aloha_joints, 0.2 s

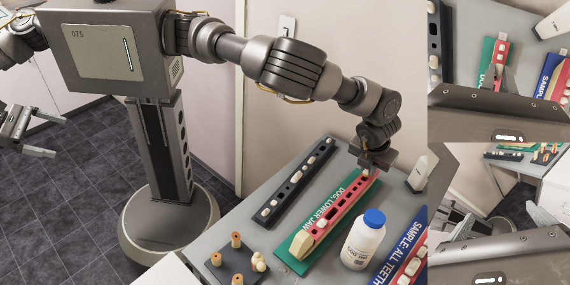R joints 62 41 -50 129 -65 23 -101, 355 -70 252, -31 79 -52, 95 28 -15, 110. L joints 104 40 113 89 38 16 100, 193 782 99, -28 20 -94, 59 81 0, 17. Torso joints 755. Base. Camera 874 498 764, -72 -18 -66, -20 98 -5
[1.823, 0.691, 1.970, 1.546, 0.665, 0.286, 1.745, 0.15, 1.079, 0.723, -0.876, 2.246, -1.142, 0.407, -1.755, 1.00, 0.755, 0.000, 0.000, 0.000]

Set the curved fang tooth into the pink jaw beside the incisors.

[1.807, 0.698, 1.989, 1.535, 0.659, 0.281, 1.752, 0.00, 1.080, 0.723, -0.876, 2.247, -1.142, 0.406, -1.754, 1.00, 0.755, 0.000, 0.000, 0.000]
